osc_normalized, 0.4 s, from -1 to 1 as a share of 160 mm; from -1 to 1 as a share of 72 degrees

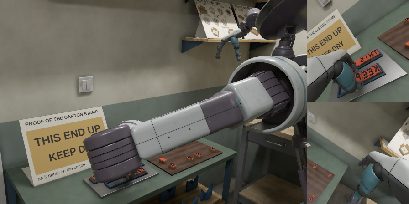R 562 -387 1368, 0 0 -100, 100 0 0, 119, tips 21 -14 152, 30 130 154, 6 130 155. L 562 321 868, 0 0 -100, -100 -3 0, 17, tips 21 -31 153, 23 -81 155, 9 -56 79. Base. Camera -314 978 1500, 72 -65 -26, -66 -75 4

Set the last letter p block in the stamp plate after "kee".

[0.000, 0.000, 0.000, 0.000, 0.000, 0.000, -1.00, 0.000, 0.000, 0.000, 0.000, 0.000, 0.000, 0.000, 0.000, 0.000, -0.002, -0.017, -0.035, 0.000, 0.000, 0.000, 0.97, 0.000, 0.000, 0.000, 0.000, 0.000, 0.000, 0.000, 0.000, 0.000, 0.000, 0.000, 0.000]
